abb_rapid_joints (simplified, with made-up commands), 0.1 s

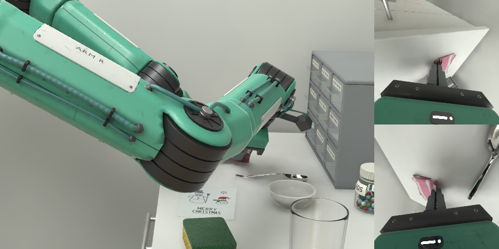R joints 49 42 -50 76 85 -65 -122, 715 -261 26, 25 54 -80, -56 -59 -58, 3. L joints 85 -18 -117 64 -128 71 -132, 659 -202 35, 67 9 -73, 56 59 58, 2. Torso joints 625. Camera -222 -1051 440, 68 68 -28, 71 -70 2
T_ROB_R: MoveAbsJ [49.1,41.5,-49.6,76.5,84.7,-65.4,-121.6], v10, fine, tool0;
T_ROB_R: g_MoveTo 3.1;
T_ROB_L: MoveAbsJ [85.3,-17.9,-117.3,64.0,-128.4,71.2,-132.1], v10, fine, tool0;
T_ROB_L: g_MoveTo 2.1;
Set_torso [625.2];

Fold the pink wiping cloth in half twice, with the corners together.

T_ROB_R: MoveAbsJ [48.8,41.7,-49.5,76.6,84.8,-65.3,-121.8], v40, fine, tool0;
T_ROB_R: g_MoveTo 0.3;
T_ROB_L: MoveAbsJ [85.1,-18.3,-117.5,63.8,-128.6,71.5,-131.9], v40, fine, tool0;
T_ROB_L: g_MoveTo 4.4;
